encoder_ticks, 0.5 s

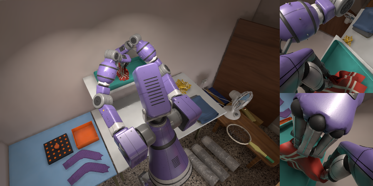R joints 116 19 -45 48 79 -87 -61, 659 -118 531, 45 -5 -89, 18 98 3, 0, tips 15 38 126, 21 52 126, 2 52 127, -13 48 122. L joints 114 2 -48 62 79 -85 -46, 564 -106 530, 44 -5 -90, 9 100 -2, 1, tips 14 -34 125, 21 -49 125, 4 -50 127, -12 -47 121. Torso joints 488. Base. Camera -337 351 1329, 57 -36 -74, -57 -82 -3
3366,2262,1539,2593,2952,1059,1358,0,15,38,126,21,52,126,2,52,127,-13,48,122,3350,2065,1506,2749,2946,1079,1529,1,14,-34,125,21,-49,125,4,-50,127,-12,-47,121,488,0,0,2048

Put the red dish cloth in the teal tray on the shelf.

3352,2303,1552,2571,2976,1019,1320,0,21,82,102,19,27,113,5,37,118,-13,47,122,3386,2010,1418,2664,3011,1135,1542,0,21,-77,103,18,-26,113,6,-36,119,-12,-42,119,488,0,0,2048
